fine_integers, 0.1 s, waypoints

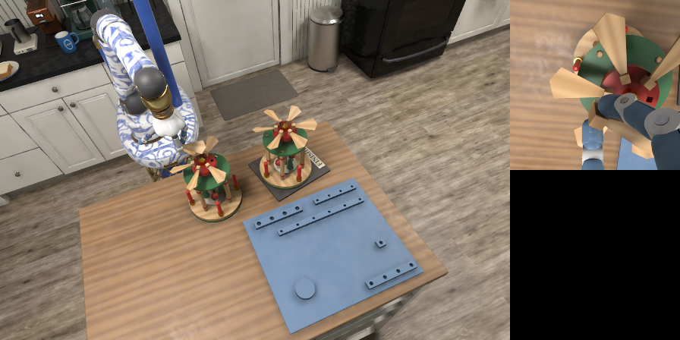R 440 106 317, -8 2 -100, 44 90 -1, 77, tips 0 -114 125, 13 4 148, -11 4 147. Base. Camera 1168 137 1033, -59 16 -79, 37 93 -8
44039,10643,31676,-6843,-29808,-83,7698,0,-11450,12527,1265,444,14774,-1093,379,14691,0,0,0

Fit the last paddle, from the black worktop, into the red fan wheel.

45763,17449,29100,-2912,-31056,-1292,6232,0,-11387,12677,469,247,14409,-260,304,14338,4,-8,0
